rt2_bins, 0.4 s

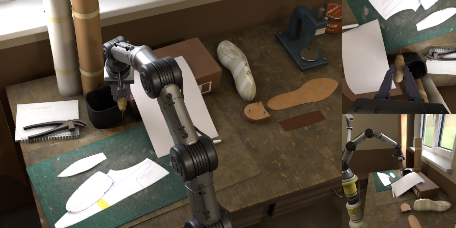R 557 32 908, 19 -8 -98, 29 96 -2, 25. Camera -555 336 2148, 61 -25 -75, -36 -93 3

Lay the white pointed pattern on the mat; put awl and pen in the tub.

0 178 149 134 124 101 111 191
